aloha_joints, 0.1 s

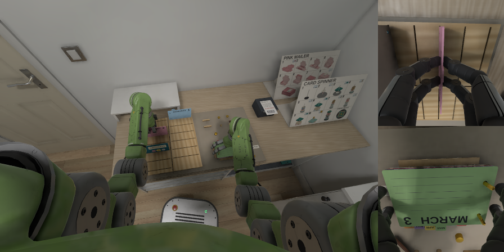R joints -2 -7 30 68 143 114 40, 464 -186 30, -2 0 -100, -25 97 1, 126, tips 18 -88 137, 18 88 137, -18 88 137, -18 -88 137. L joints 9 0 37 64 43 -124 -131, 512 265 98, 0 0 -100, 97 25 0, 0, tips 18 6 147, 18 -6 147, -18 -6 146, -18 6 146. Torso joints 809. Base. Camera 101 7 860, 51 5 -86, 10 -99 0
[0.154, -0.006, 0.641, 1.109, 0.753, -2.165, -2.286, 0.00, 0.018, 0.006, 0.147, 0.018, -0.006, 0.147, -0.018, -0.006, 0.146, -0.018, 0.006, 0.146, -0.028, -0.118, 0.532, 1.189, 2.492, 1.983, 0.696, 1.00, 0.018, -0.088, 0.137, 0.018, 0.088, 0.137, -0.018, 0.088, 0.137, -0.018, -0.088, 0.137, 0.809, 0.000, 0.000, 0.000]

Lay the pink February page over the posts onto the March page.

[0.155, -0.012, 0.666, 1.112, 0.772, -2.196, -2.266, 0.00, 0.018, -0.017, 0.133, 0.018, 0.027, 0.125, -0.018, 0.026, 0.126, -0.018, -0.023, 0.126, -0.028, -0.118, 0.532, 1.189, 2.492, 1.982, 0.696, 1.00, 0.018, -0.091, 0.135, 0.018, 0.090, 0.135, -0.018, 0.091, 0.135, -0.018, -0.090, 0.136, 0.809, 0.000, 0.000, 0.000]
